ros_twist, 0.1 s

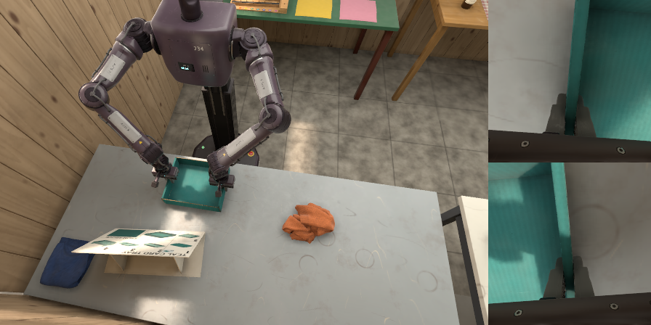R 450 -127 35, 0 -2 -100, 0 -100 2, 9. L 448 143 26, 0 2 -100, 0 -100 -2, 9. Base. Camera 924 356 1231, -46 -10 -88, -17 99 -3

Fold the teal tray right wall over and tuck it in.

right_twist: {linear: {x: 0.005, y: 0.000, z: 0.007}, angular: {x: -0.03, y: -0.06, z: 0.00}}
right_gripper: {position: 0.019}
left_twist: {linear: {x: 0.000, y: 0.000, z: 0.000}, angular: {x: 0.00, y: 0.00, z: 0.00}}
left_gripper: {position: 0.000}
cmd_vel: {linear: {x: 0.000, y: 0.000}, angular: {z: 0.00}}
